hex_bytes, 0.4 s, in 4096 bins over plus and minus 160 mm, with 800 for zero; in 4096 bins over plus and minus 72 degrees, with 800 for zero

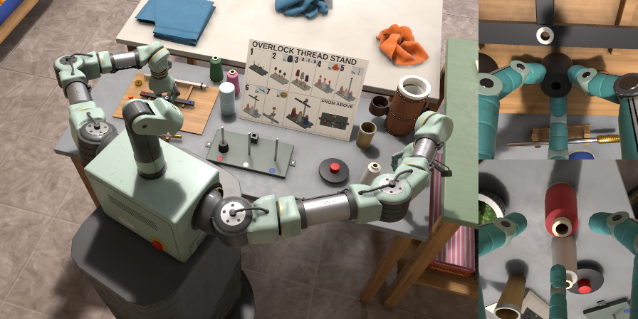R 511 1175 782, 0 100 0, -98 0 -22, 65, tips 0 -41 146, 35 20 147, -35 20 147. L -289 1276 1191, 0 100 0, 95 0 30, 23, tips 0 18 146, 18 -11 146, -16 -9 145. Base. Camera 1321, -1 81 59, 100 1 0

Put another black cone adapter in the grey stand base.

80080080080080080089D8008008008008008008008008005B0A0C60A800800800F1D8008008008008008007FB7FC812800800800
